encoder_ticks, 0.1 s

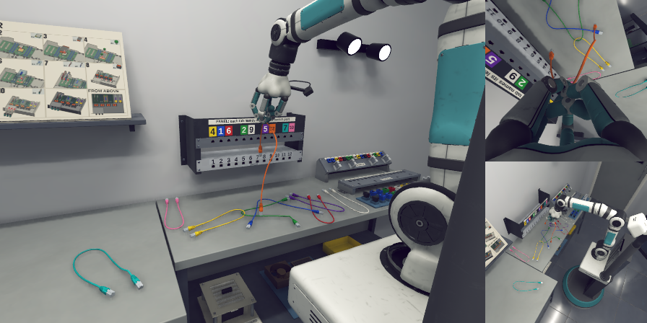R joints -4 -3 102 0 63 -86, 565 38 1214, 32 2 -95, -2 100 1, 9, tips 0 5 138, -14 5 114, 6 14 138, -6 15 139, 21 8 89. Torso joints 654. Base. Camera -142 447 1308, 87 -40 -27, -41 -91 2
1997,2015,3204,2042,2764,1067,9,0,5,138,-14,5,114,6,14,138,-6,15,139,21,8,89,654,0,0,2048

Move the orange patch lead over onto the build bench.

1976,2013,3192,2044,2782,1171,0,0,21,123,-19,6,107,2,3,131,-2,3,132,20,7,93,654,0,0,2048
